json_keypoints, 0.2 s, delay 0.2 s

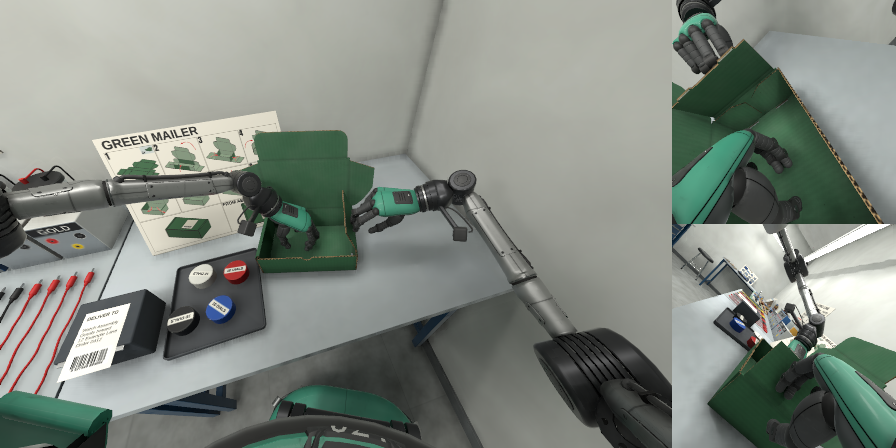R 493 -2 94, 4 53 -85, -25 83 50, 33, tips 15 23 124, 24 71 125, 7 70 125, -10 40 66, -21 39 60. L 472 172 21, -2 11 -99, -23 97 11, 36, tips 15 -21 124, 24 -72 126, 7 -73 125, -10 -40 66, -21 -39 60. Base. Head 8 42. Camera 128 11 509, 66 10 -75, 14 -99 -2
{"right": {"points": [487.4, -65.9, 195.3, 499.2, -24.1, 80.4, 486.2, 19.4, 106.9], "thumb": [15.3, 22.6, 124.3], "index": [23.6, 70.9, 125.1], "middle": [6.6, 69.6, 125.0], "ring": [-9.6, 39.9, 66.0], "little": [-21.2, 39.3, 59.9]}, "left": {"points": [473.9, 158.9, 139.8, 465.5, 198.9, 23.6, 478.1, 144.7, 17.5], "thumb": [15.5, -21.2, 124.1], "index": [23.7, -72.0, 125.8], "middle": [6.7, -72.5, 125.3], "ring": [-10.1, -40.1, 66.0], "little": [-21.1, -38.7, 59.8]}, "base": [0.0, 0.0, 0.000], "head": [0.140, 0.734]}

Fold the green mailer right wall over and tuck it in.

{"right": {"points": [468.1, -14.0, 178.6, 497.2, 5.3, 60.6, 483.4, 55.1, 77.8], "thumb": [15.5, 22.9, 124.3], "index": [23.4, 72.6, 125.7], "middle": [5.9, 71.9, 125.6], "ring": [-9.7, 39.6, 65.5], "little": [-21.5, 38.7, 59.3]}, "left": {"points": [473.1, 158.6, 131.9, 463.6, 202.9, 16.6, 477.5, 143.4, 9.0], "thumb": [15.4, -21.5, 123.7], "index": [24.2, -82.6, 127.1], "middle": [6.8, -72.7, 125.4], "ring": [-10.2, -40.1, 65.8], "little": [-20.7, -38.6, 59.9]}}
